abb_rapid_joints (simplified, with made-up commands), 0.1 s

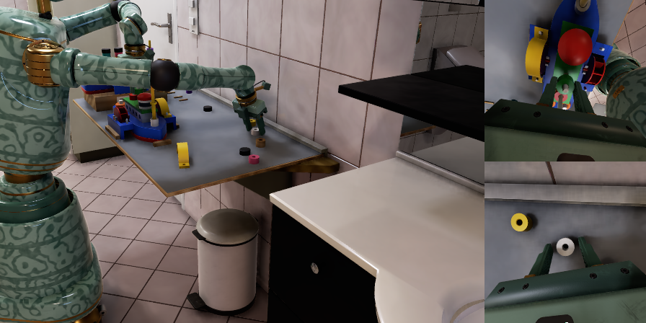R joints 102 26 -98 48 -104 68 -21, 758 -239 790, 34 15 -93, 41 -91 0, 50. L joints 123 8 -94 109 -106 101 -13, 402 -30 915, 0 1 -100, -99 -15 -1, 31. Torso joints 181. Base. Camera 100 -1590 1331, 38 83 -40, 91 -40 2
T_ROB_R: MoveAbsJ [102.1,25.7,-98.5,48.1,-103.8,67.9,-20.9], v10, fine, tool0;
T_ROB_R: g_MoveTo 50.3;
T_ROB_L: MoveAbsJ [123.4,8.0,-93.7,108.8,-105.8,101.3,-13.4], v10, fine, tool0;
T_ROB_L: g_MoveTo 31.1;
Set_torso [181.4];
Set_base [0.0,0.0,0.0];

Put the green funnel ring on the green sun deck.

T_ROB_R: MoveAbsJ [102.1,25.6,-98.5,47.8,-103.7,68.0,-21.1], v20, fine, tool0;
T_ROB_L: MoveAbsJ [120.9,7.6,-95.7,109.7,-108.0,99.0,-11.4], v150, fine, tool0;
T_ROB_L: g_MoveTo 28.1;
Set_base [0.1,0.0,0.0];
